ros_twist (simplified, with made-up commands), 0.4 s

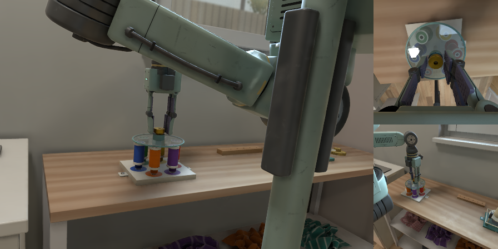R 579 106 127, 0 0 -100, -9 -100 0, 34. Base. Camera -125 406 280, 87 -47 -18, -46 -88 9

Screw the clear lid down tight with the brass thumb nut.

twist: {linear: {x: 0.000, y: 0.000, z: 0.000}, angular: {x: 0.00, y: 0.00, z: 1.02}}
gripper: {position: 0.034}
cmd_vel: {linear: {x: 0.000, y: 0.000}, angular: {z: 0.000}}
